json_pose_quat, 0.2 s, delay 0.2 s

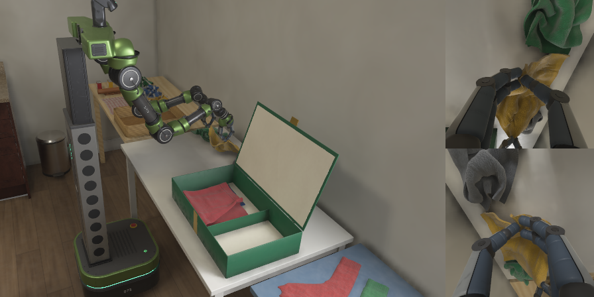R 671 -150 154, 6 0 -100, -98 17 -6, 0, tips 0 -9 145, 12 7 147, -12 7 143. L 657 66 153, 6 -1 -100, 100 6 6, 0, tips 0 10 145, 12 -5 147, -12 -4 147. Base. Camera -331 -1954 1185, 42 77 -47, 89 -46 5
{"right": {"position": [0.671, -0.150, 0.154], "rotation": [0.023, -0.645, 0.763, -0.020], "gripper": 0.000, "thumb": [0.000, -0.009, 0.145], "index": [0.012, 0.007, 0.147], "middle": [-0.012, 0.007, 0.143]}, "left": {"position": [0.657, 0.066, 0.153], "rotation": [0.026, 0.684, 0.729, 0.019], "gripper": 0.000, "thumb": [0.000, 0.010, 0.145], "index": [0.012, -0.005, 0.147], "middle": [-0.012, -0.004, 0.147]}, "base": [0.000, 0.000, 0.000]}

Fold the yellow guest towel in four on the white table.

{"right": {"position": [0.632, -0.145, 0.223], "rotation": [0.054, -0.641, 0.764, -0.043], "thumb": [0.000, 0.021, 0.126], "index": [0.012, -0.019, 0.134], "middle": [-0.012, -0.006, 0.136]}, "left": {"position": [0.623, 0.079, 0.221], "rotation": [0.053, 0.662, 0.746, 0.044], "thumb": [0.000, -0.019, 0.127], "index": [0.012, 0.020, 0.133], "middle": [-0.012, 0.020, 0.133]}}
